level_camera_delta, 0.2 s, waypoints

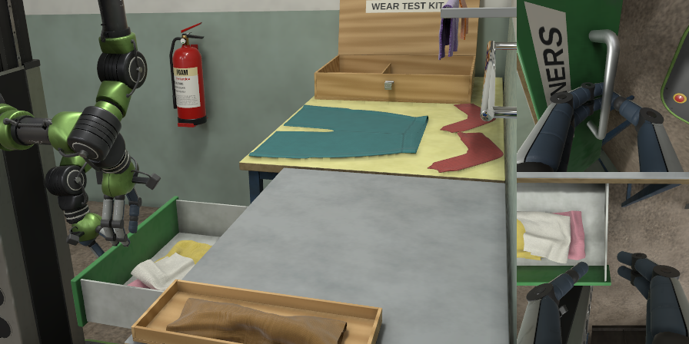R -287 522 1143, -1 100 0, -24 0 -97, 40, tips 0 -29 146, 12 28 147, -12 28 147. L -365 707 1397, 75 62 -25, -58 79 20, 0, tips 0 9 143, 12 0 143, -12 0 143. Base. Camera 1405, -2 34 94, 100 5 0

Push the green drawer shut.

R500500500500500500499t500499500i500501500m500501500 L538497486500500501501t500483491i500507496m500507496 B500500500
